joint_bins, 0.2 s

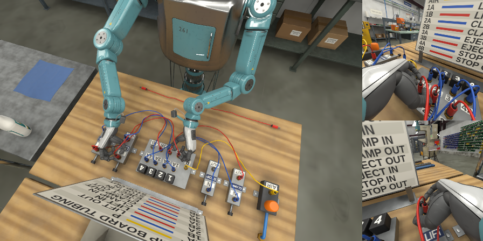R joints 68 21 -77 56 26 -32 113, 723 -129 76, 42 60 -68, 81 -58 -2, 13, tips 17 27 107, 17 67 107, 6 43 74. L joints 36 11 -40 87 -15 -65 113, 630 99 71, 59 -45 -67, -62 -79 -1, 14, tips 16 -26 107, 17 -67 107, 6 -43 74. Torso joints 371. Base. Camera 788 177 806, -39 -14 -91, -33 94 0

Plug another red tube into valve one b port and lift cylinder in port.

127 132 126 145 118 118 142 33 128 128 128 128 128 128 128 128 128 129 122 126 129 128 121 129 32 128 128 128 128 128 128 128 128 128 129 128 128 128
